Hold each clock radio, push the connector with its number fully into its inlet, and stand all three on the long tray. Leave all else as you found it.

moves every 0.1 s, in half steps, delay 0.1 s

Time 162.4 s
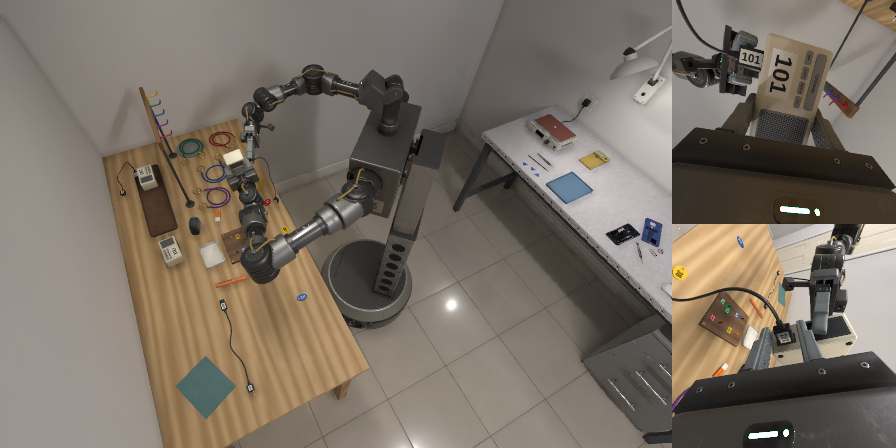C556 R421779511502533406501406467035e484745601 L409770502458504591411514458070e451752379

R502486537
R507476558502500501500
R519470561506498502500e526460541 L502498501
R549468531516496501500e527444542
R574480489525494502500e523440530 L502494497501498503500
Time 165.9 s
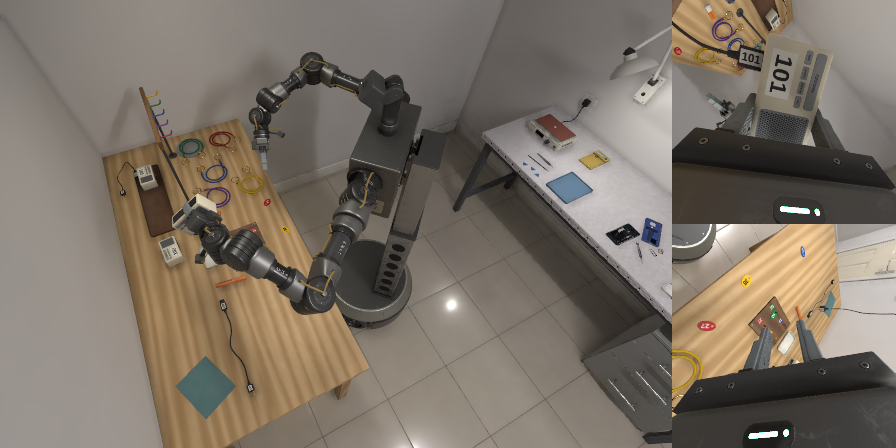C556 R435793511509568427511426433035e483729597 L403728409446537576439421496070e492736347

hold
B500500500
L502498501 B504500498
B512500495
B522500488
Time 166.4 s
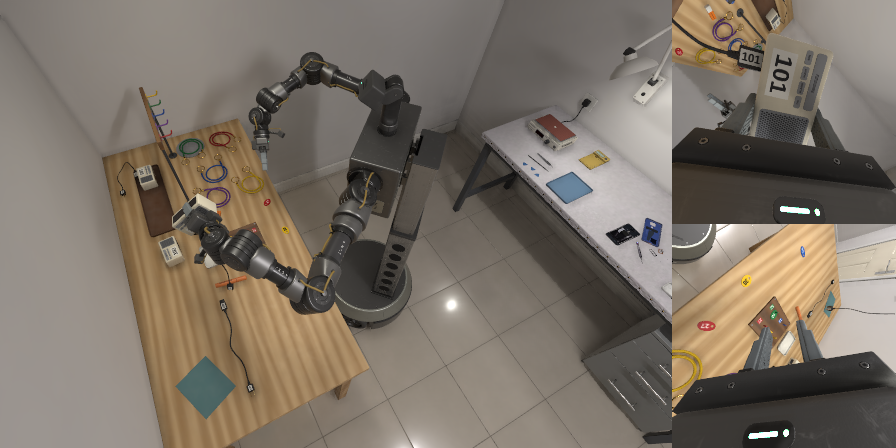C556 R434793511509568427511427433035e482729597 L403727409446537576439421496070e492736347

R494504501501500498500 B531499479
R494504506 L490502508 B540498470
L492500512500500500500 B548497467
B554497467
R499500504 B560496467
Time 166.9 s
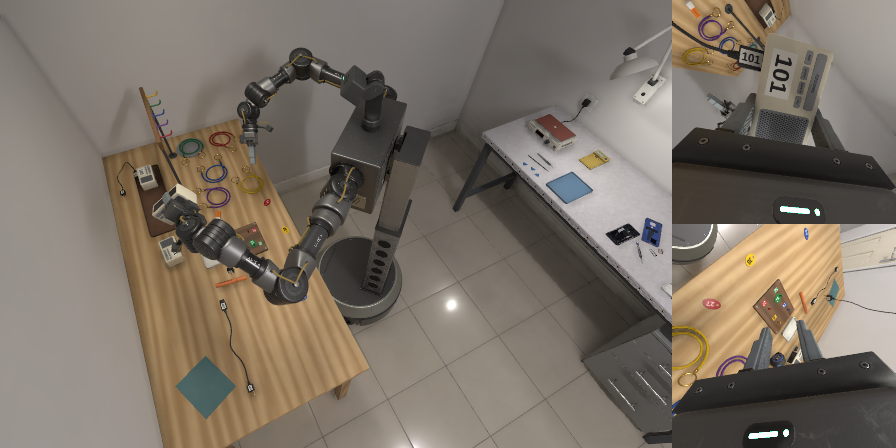C556 R418793522506568427508427432035e470729606 L382728421449537578439421498070e469736356

B564496466
B568496467
B570495468
B569495469
L502496504 B568496473
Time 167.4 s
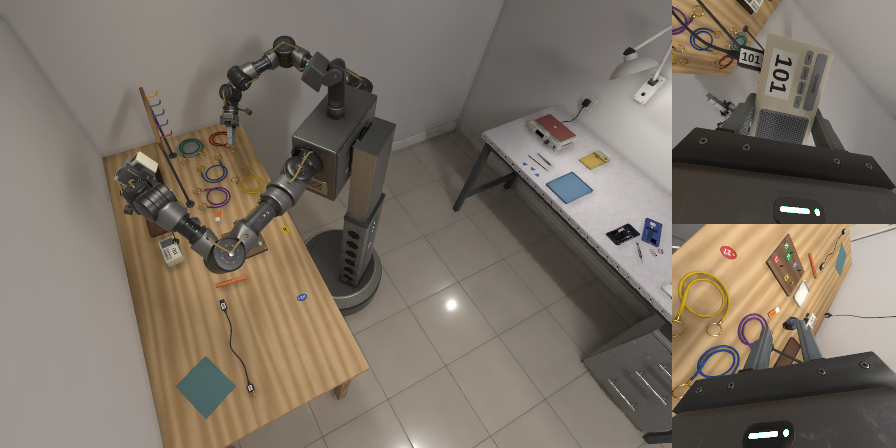C556 R390793551498568427500427432035e451729629 L343728455459537583439421505070e422736380

B564496478
B560496478
B555497481
R503500499 L504496498 B548497486
B541498487
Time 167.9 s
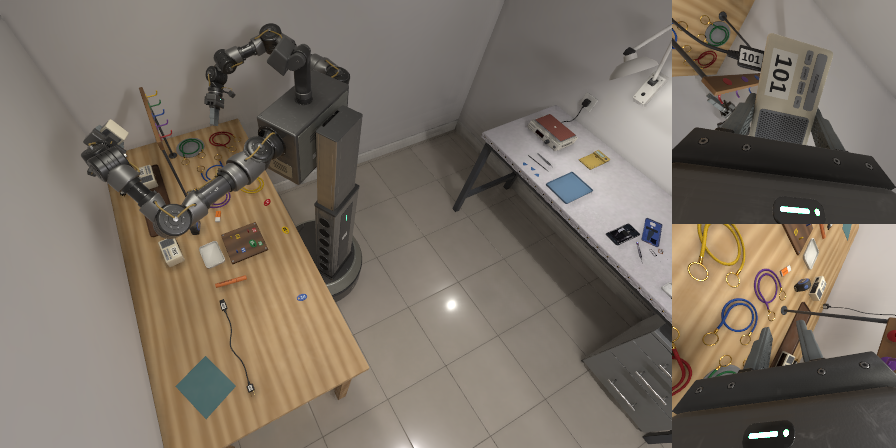C556 R365793581491568427493427432035e435729652 L308728491468537587440421511070e380736408

B531498491
B522498495
B512498499
hold
hold
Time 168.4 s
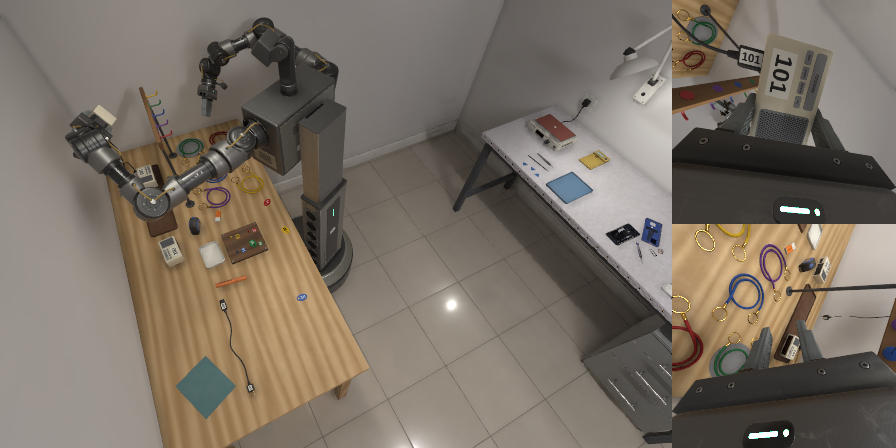C556 R355793595488568428490427433035e427729662 L294728507471537588441421514070e363736420

hold
hold
hold
hold
R500498500
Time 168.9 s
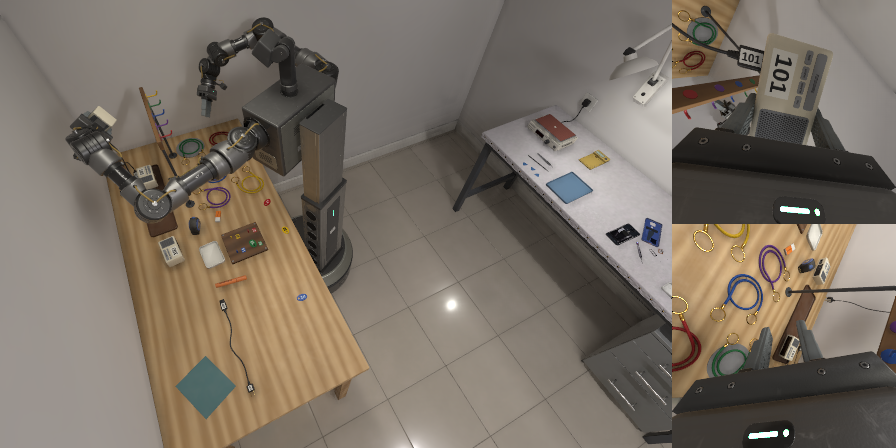C556 R355793594488568428491427432035e426729662 L295728506470537588441421513070e363736420

hold
hold
hold
B500500500
hold
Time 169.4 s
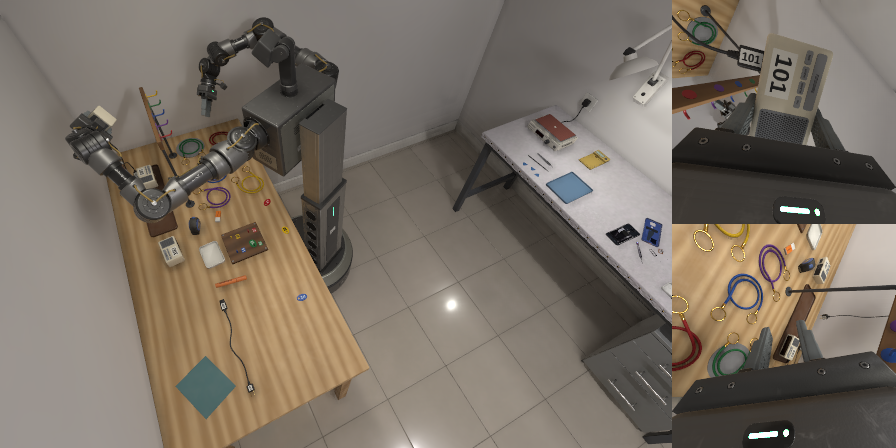C556 R355793594488568428491427432035e426729662 L295727506471537588441421513070e363736420

hold
hold
hold
hold
hold
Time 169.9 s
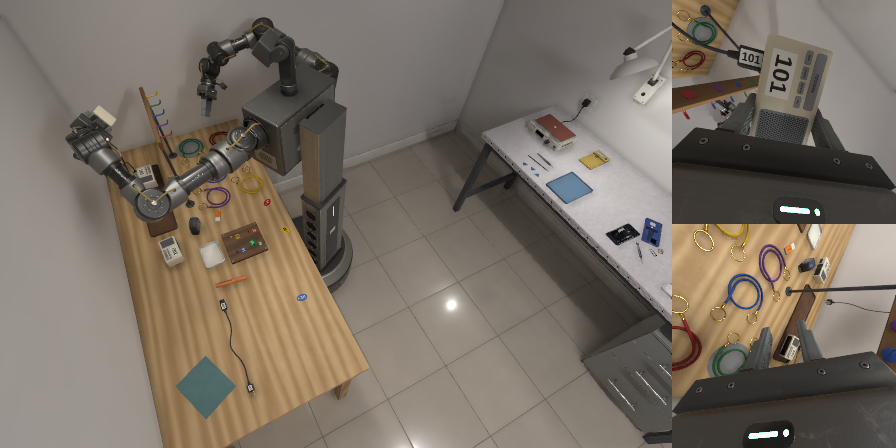C556 R355793594488568428491427432035e426729662 L295728506471537588441421513070e363736420

hold
hold
hold
hold
hold
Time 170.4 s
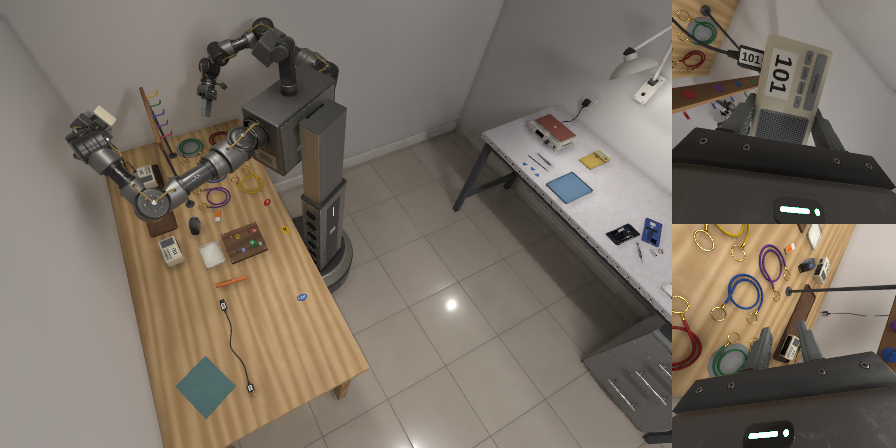C556 R355793594488568428491427432035e426729662 L295728506471537588441421513070e363736420

hold
hold
hold
hold
hold
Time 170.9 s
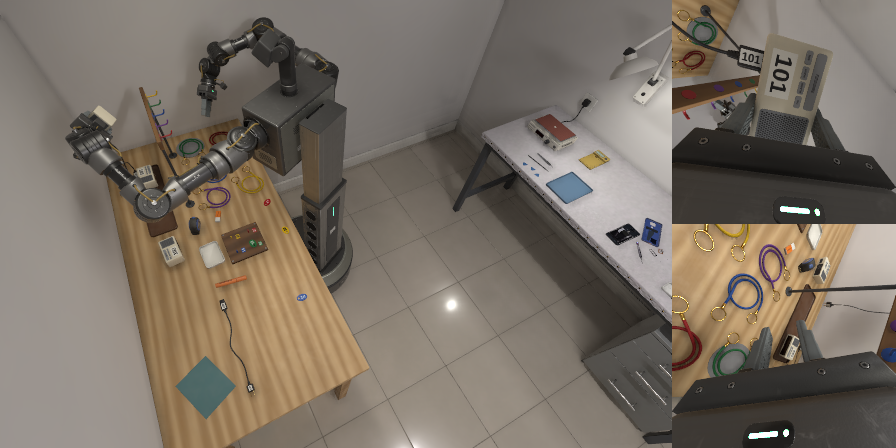C556 R355793594488568428491427433035e426729662 L295728506471537588441421513070e363736420

hold
hold
hold
hold
hold
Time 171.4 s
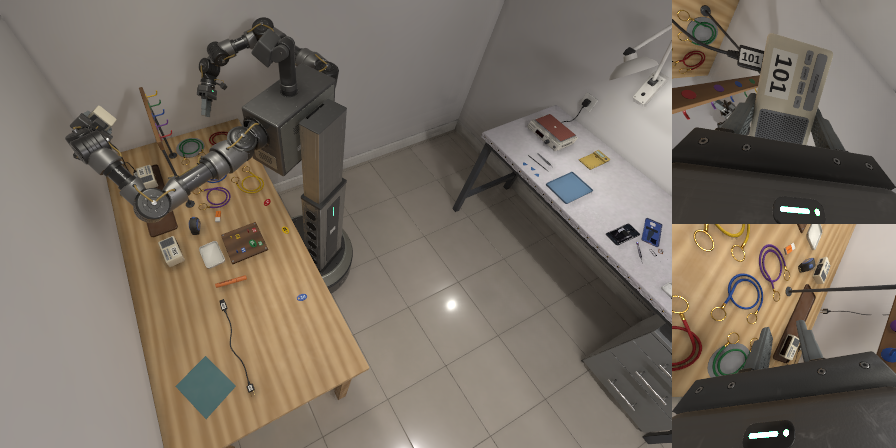C556 R355793594488568428491427433035e426729662 L295728506471537588441421513070e363736420

hold
hold
hold
hold
hold
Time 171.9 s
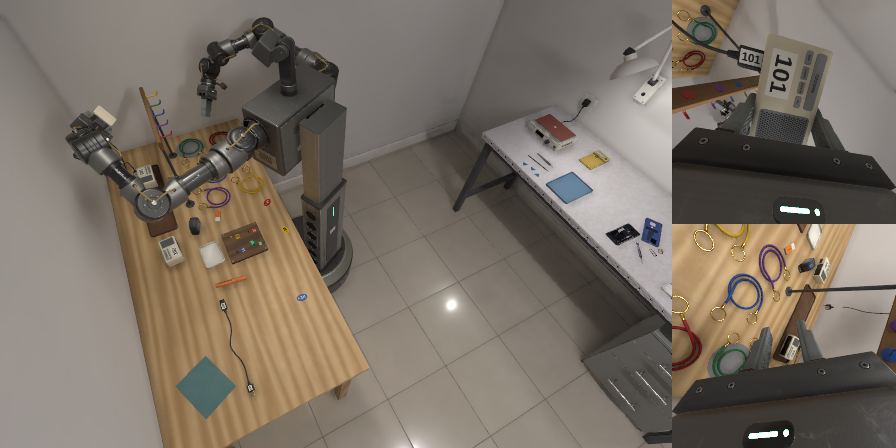C556 R355793594488568428491427433035e426729662 L295728506471537588441421513070e363736420

hold
hold
hold
hold
hold
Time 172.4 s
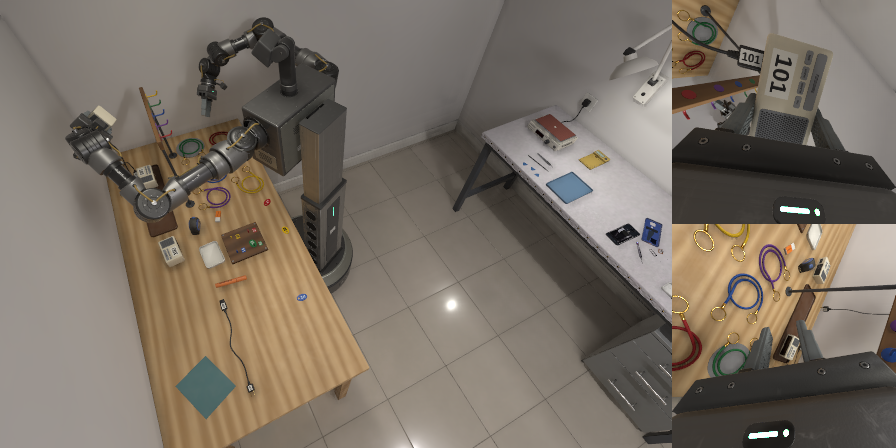C556 R355793594488568428491427432035e426729662 L295728506471537588441421513070e363736420

hold
hold
hold
hold
hold
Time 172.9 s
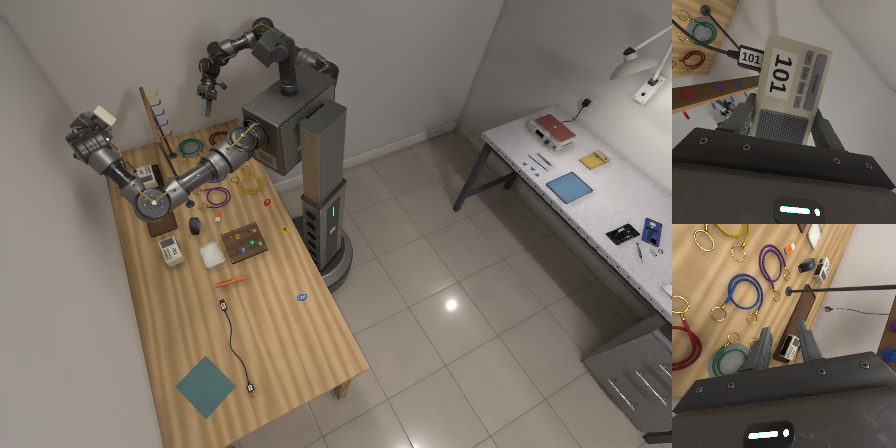C556 R355793594488568428491427433035e426729662 L295728506471537588441421513070e363736420

hold
hold
hold
hold
hold
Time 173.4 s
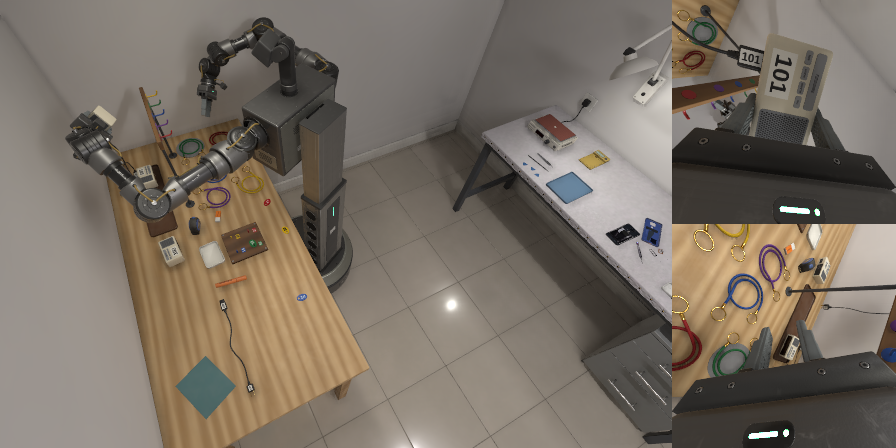C556 R355793594488568428491427433035e426729662 L295728506471537588441421513070e363736420

hold
hold
hold
hold
hold
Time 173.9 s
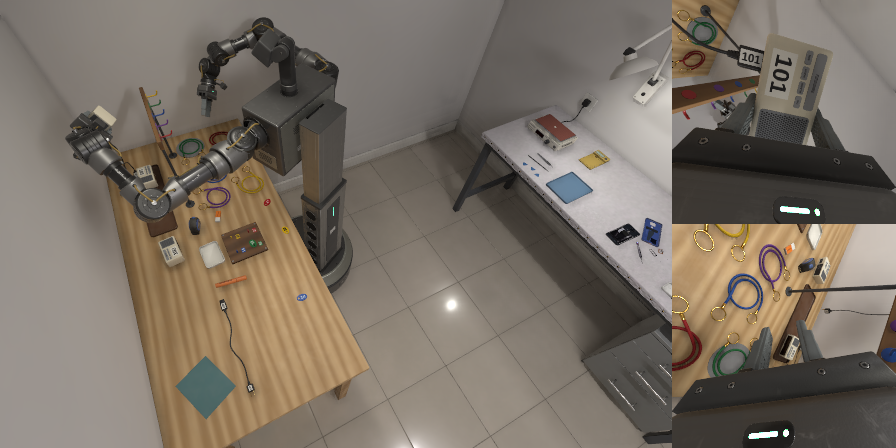C556 R355793594488568428491427432035e426729662 L295728506471537588441421513070e363736420

hold
hold
hold
hold
hold
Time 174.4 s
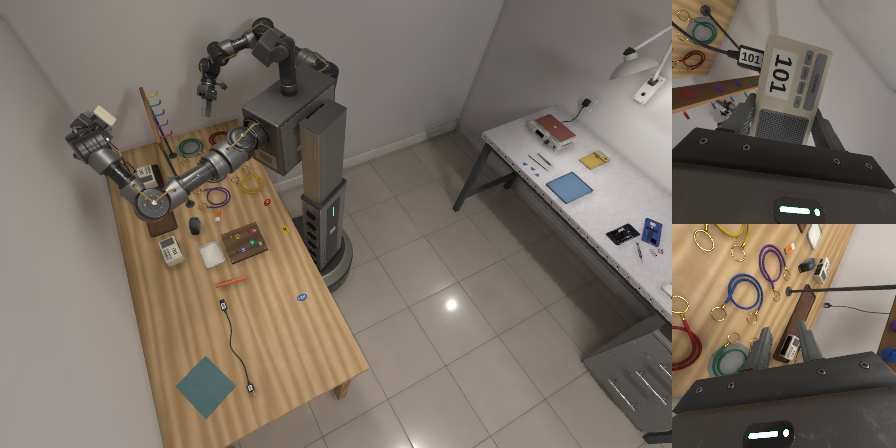C556 R355793594488568428491427433035e426729662 L295728506471537588441421513070e363736420

hold
hold
hold
hold
hold
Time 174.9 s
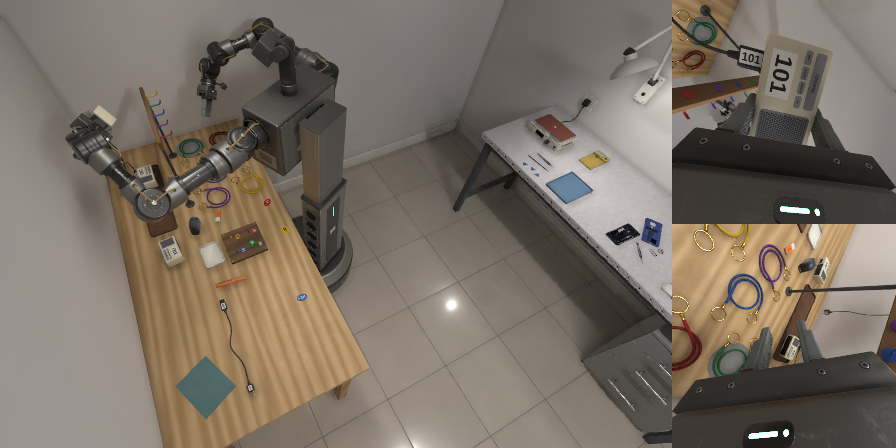C556 R355793594488568428491427433035e426729662 L295728506471537588441421513070e363736420

hold
hold
hold
hold
hold
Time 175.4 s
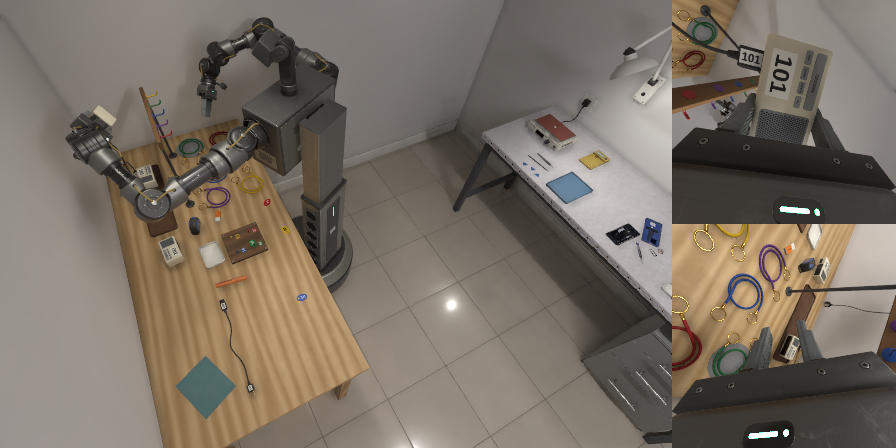C556 R355793594488568428491427433035e426729662 L295728506471537588441421513070e363736420

hold
hold
hold
hold
hold
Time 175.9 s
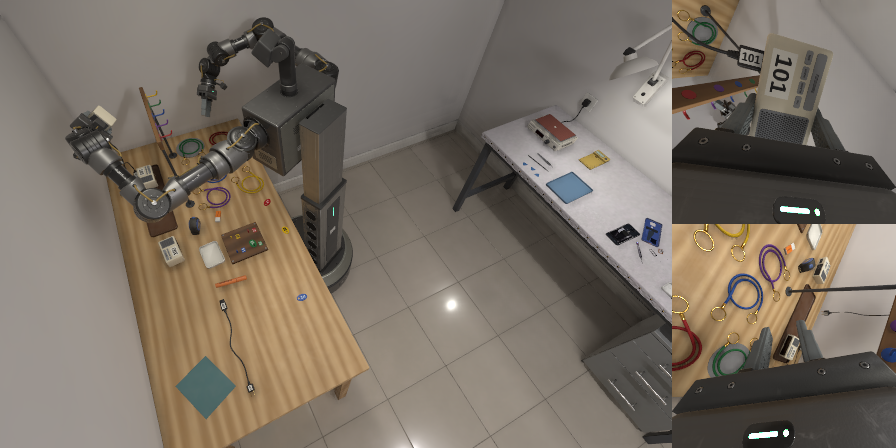C556 R355793594488568428491427433035e426729662 L295728506471537588441421513070e363736420

hold
hold
hold
hold
hold
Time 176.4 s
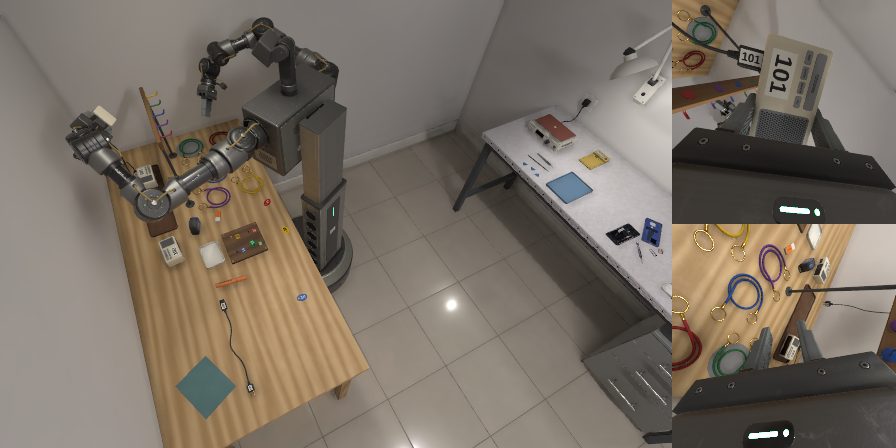C556 R355793594488568428491427432035e426729662 L295728506471537588441421513070e363736420

hold
hold
hold
hold
hold
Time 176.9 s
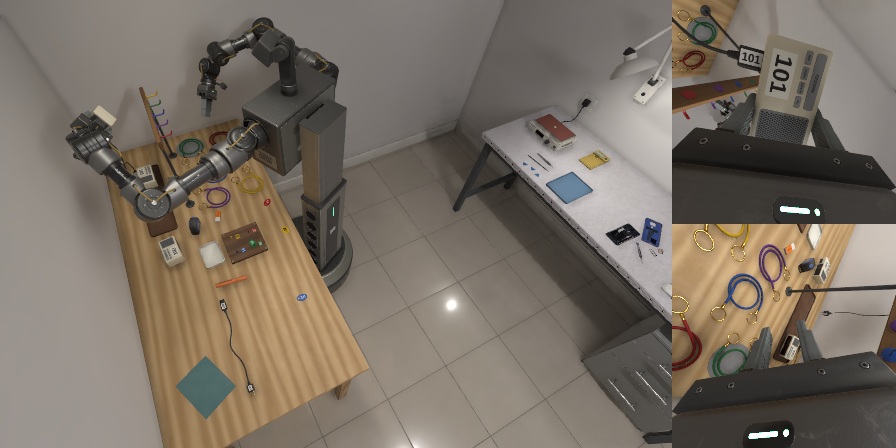C556 R355793594488568428491427433035e426729662 L295728506471537588441421513070e363736420

hold
hold
hold
hold
hold
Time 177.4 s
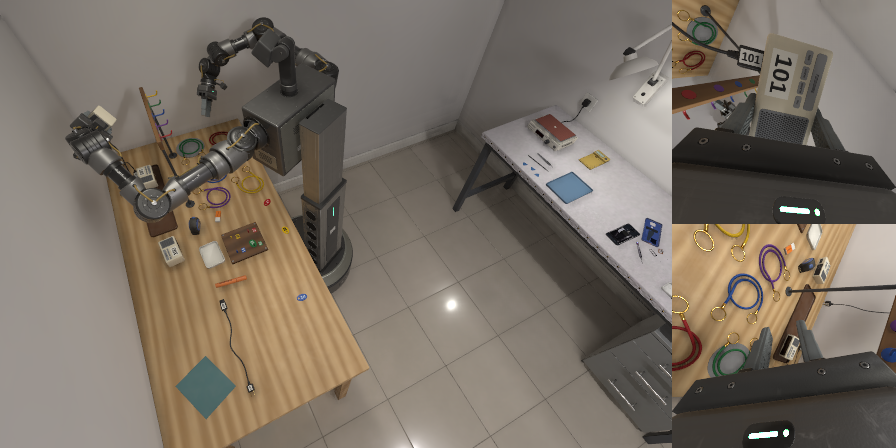C556 R355793594488568428491427432035e426729662 L295728506471537588441421513070e363736420

hold
hold
hold
L503512492496502507500
L506530484488506514500
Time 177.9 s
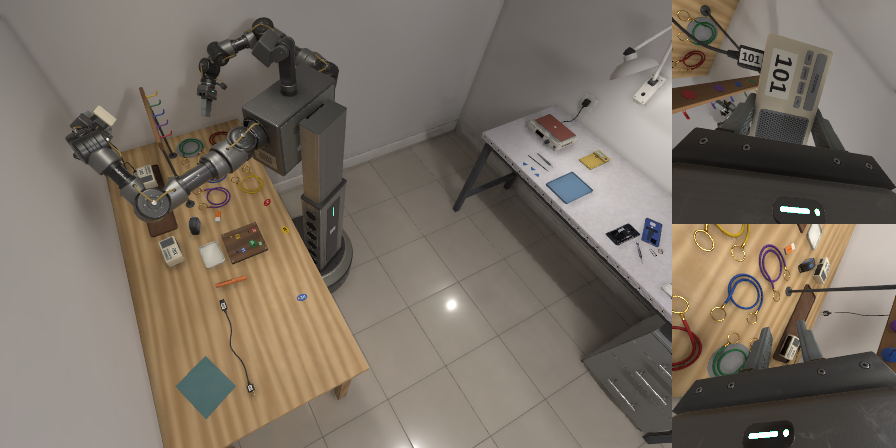C556 R355793594488568428491427433035e426729662 L295728506471537588441421513070e363736420

L507548476483508522500
L508560467477512528500
L513572456471516533500
L519580450466520537500
L525582445461526541500
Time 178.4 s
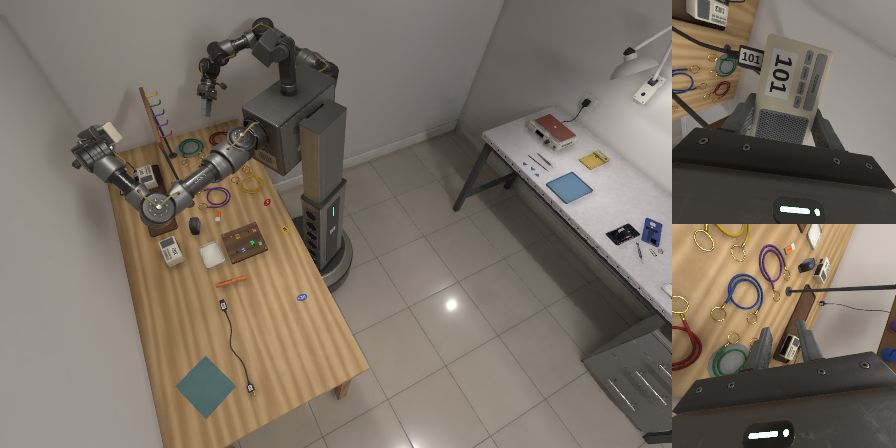C556 R355793594488568428491427433035e426729662 L296742498470546584461414533070e368739416

L531578439458530542500
L535572437456534540500e530510484
L538564436455536539500e531502482
L539556437454540537500e534484482
L540548440456540533500e541468482
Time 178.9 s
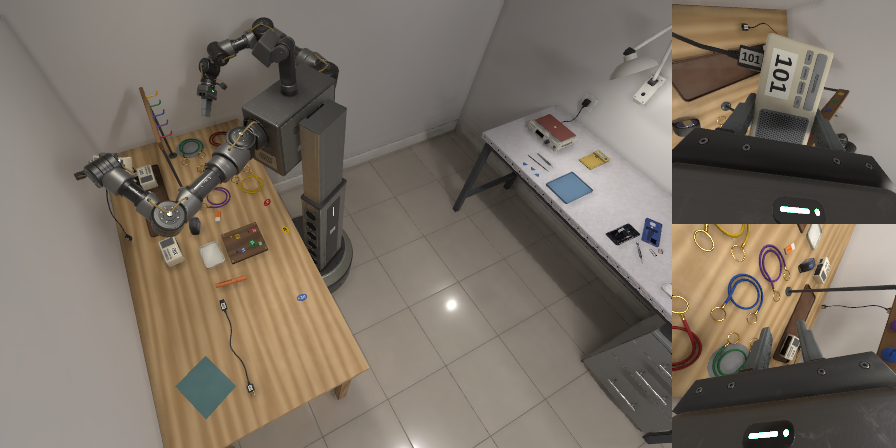C556 R355793594488568428491427433035e426729662 L304763482471565570508428569070e377741411

L538540446458540530500e538460487
L538534451461542527500e533454491
L538528451461546522500e532442492
L539526449460548521500e534430496
L540524455461550519500e528434502
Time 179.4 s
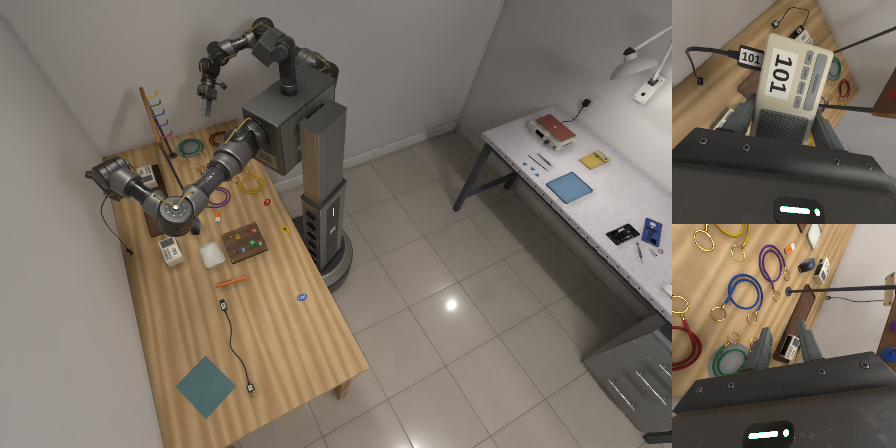C556 R355793594488568428491427432035e426729662 L314774467476582552553466578070e387730407

L537526460462554518500e520438506
L526544476465550513500e501456510
L513566494472540510500e479484513
L497580515484524506500
L486586529
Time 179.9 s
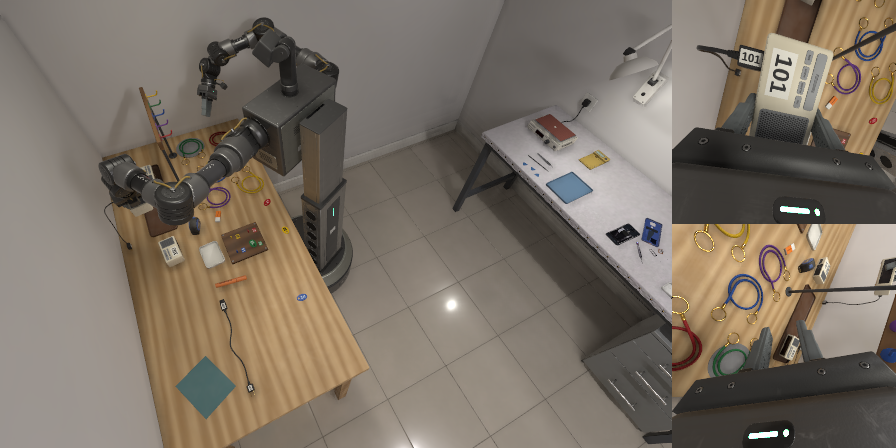C556 R355793594488568428491427433035e426729662 L322786459483593532586498551070e389717409

L481584540
L478580548
L475574555
L471570562
L466566566
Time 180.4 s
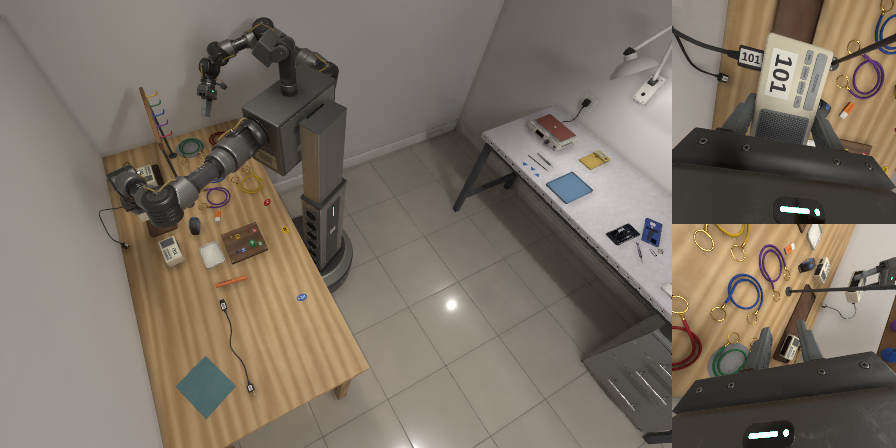C556 R355793594488568428491427432035e426729662 L316809469483594531588500548070e376727413

L465560568
L463554574
L462548578
L461542580
L460538582
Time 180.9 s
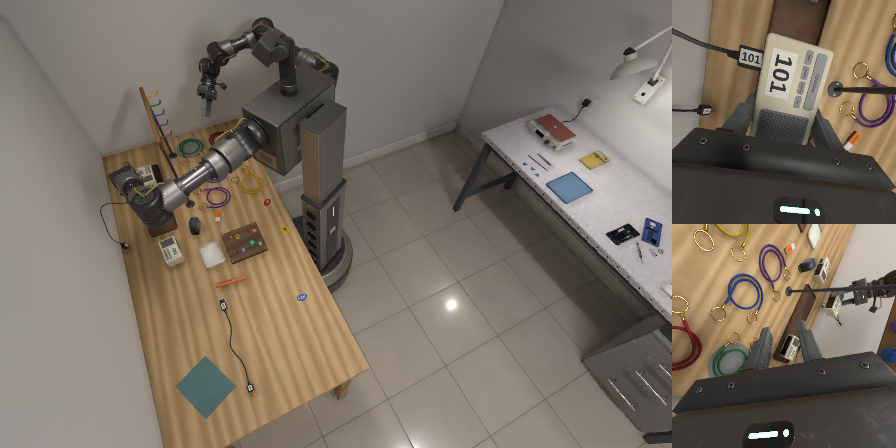C556 R355793594488568428491427432035e426729662 L307826488483594531588500548070e358744424

L459534583
L460532582
L465528575
L468522565
L477514549e473518547
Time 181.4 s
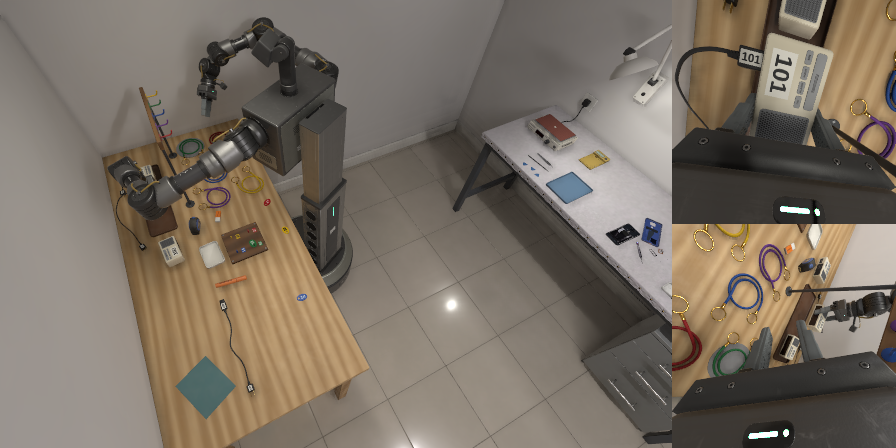C556 R355793594488568428491427432035e426729662 L296836510484594531588499548070e345759442

L486510536
L492502519
hold
hold
hold
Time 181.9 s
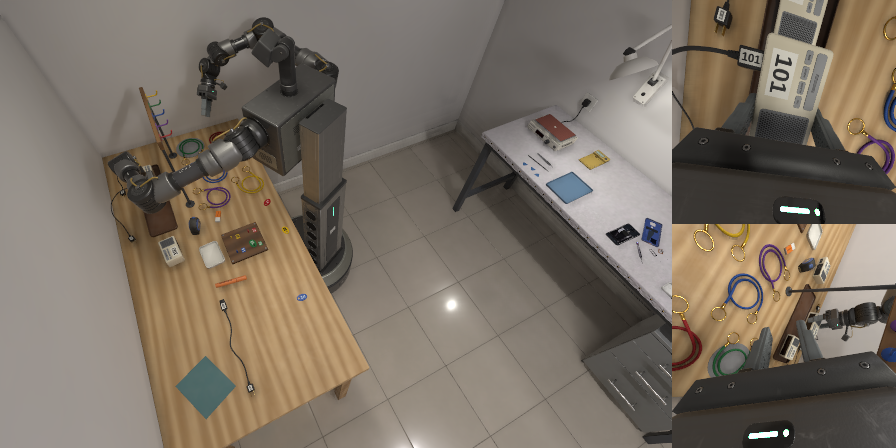C556 R355793594488568428491427433035e426729662 L292839518483594531588500548070e341763450

hold
hold
L500508500
L501520498
L501534498
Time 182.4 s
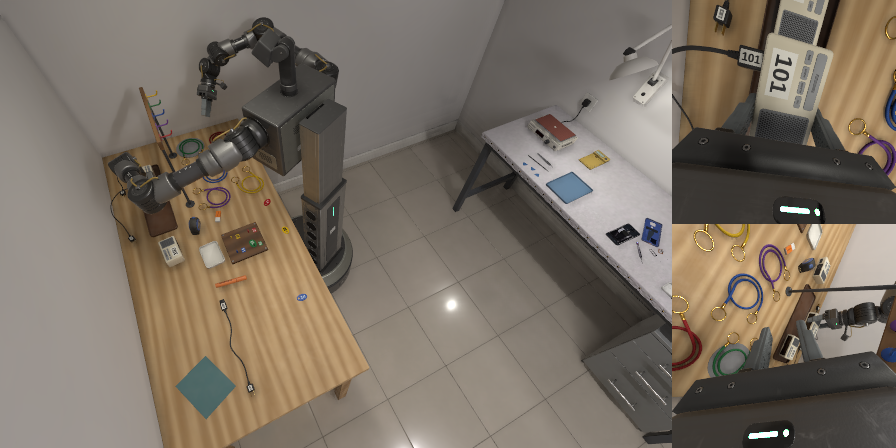C556 R355793594488568428491427433035e426729662 L292840518483594531588500548070e341763450

L500542500
L502552501
L502554501
L501544498499502502500
L501530498
